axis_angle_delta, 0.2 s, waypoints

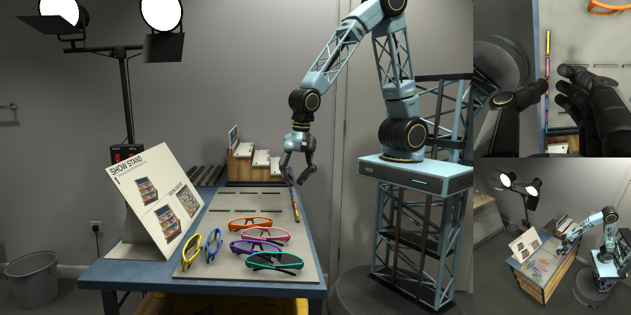R 549 -83 139, 8 -6 -99, 80 -59 10, 12, tips 0 -18 176, 30 17 178, 0 16 178, -30 16 178. Base. Camera 1227 710 452, -47 -85 -22, -87 49 -3

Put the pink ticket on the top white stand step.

position: -0.1 -0.2 -7.4; rotation: -0.24 -0.65 0.72 0.4; gripper: 1.2; thumb: 0.0 0.0 0.0; index: 0.0 0.0 0.0; middle: 0.0 0.0 0.0; ring: 0.0 0.0 0.0
base: 0.0 0.0 0.0
